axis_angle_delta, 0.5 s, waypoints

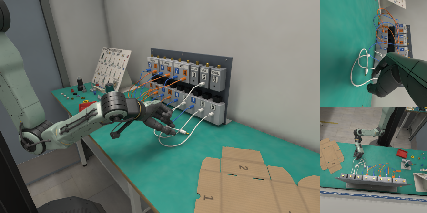R 605 -75 820, 75 -16 -64, 25 97 5, 13, tips 19 33 149, 20 79 150, 8 52 89, -14 48 80. Base. Camera 448 -681 1194, 17 90 -41, 98 -21 -5

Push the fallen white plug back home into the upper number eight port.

position: 4.1 4.6 -1.8; rotation: 0.09 -0.04 -1.00 19.9; gripper: 1.4; thumb: 0.0 0.0 0.0; index: -0.1 0.0 0.0; middle: 0.0 0.0 0.0; ring: 0.0 0.0 0.0
base: 0.0 0.0 0.0
